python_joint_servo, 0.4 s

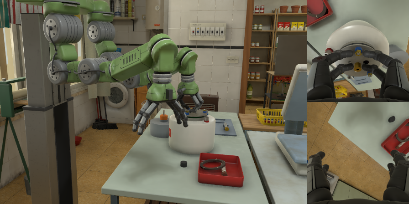R joints 23 -2 85 30 62 -150 -2, 506 -376 228, 0 1 -100, 76 66 0, 126, tips 19 -85 140, 18 85 140, -18 85 140, -18 -85 140. L joints -24 27 25 66 93 165 100, 571 29 188, 7 18 -98, -92 39 1, 20, tips 19 18 131, 18 -18 131, -18 -18 131, -18 18 131. Torso joints 762. Base. Camera 646 -1236 503, -19 96 -21, 98 19 1
right.servo_j([0.400, -0.035, 1.481, 0.530, 1.078, -2.611, -0.040])
right.gripper.move(0.126)
right.move_thumb(0.019, -0.085, 0.140)
right.move_index(0.018, 0.085, 0.140)
right.move_middle(-0.018, 0.085, 0.140)
right.move_ring(-0.018, -0.085, 0.140)
left.servo_j([-0.422, 0.467, 0.441, 1.160, 1.615, 2.878, 1.752])
left.gripper.move(0.020)
left.move_thumb(0.019, 0.018, 0.131)
left.move_index(0.018, -0.018, 0.131)
left.move_middle(-0.018, -0.018, 0.131)
left.move_ring(-0.018, 0.018, 0.131)
torso.move(0.762)
base.move(0.000, 0.000, 0.000)

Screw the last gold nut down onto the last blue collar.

left.servo_j([-0.418, 0.413, 0.660, 0.919, 1.633, 2.876, 2.193])
left.move_ring(-0.018, 0.017, 0.131)
